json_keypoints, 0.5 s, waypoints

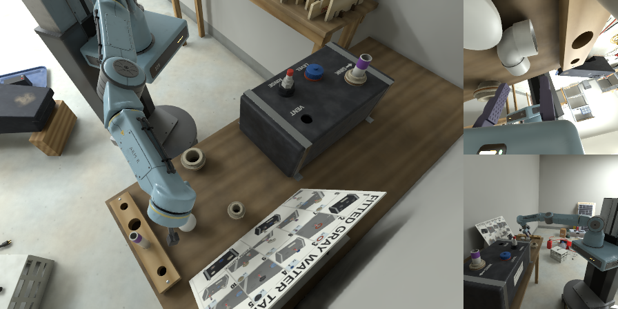R 457 -506 83, -50 14 -86, -53 -83 17, 53. Camera 732 -648 729, -20 47 -86, 93 37 -1
{"arm": {"points": [516.2, -522.9, 185.8, 475.8, -475.3, 77.0, 437.3, -536.4, 89.2]}}

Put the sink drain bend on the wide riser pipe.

{"arm": {"points": [512.5, -506.4, 133.8, 472.1, -458.8, 24.9, 433.6, -519.9, 37.1]}}
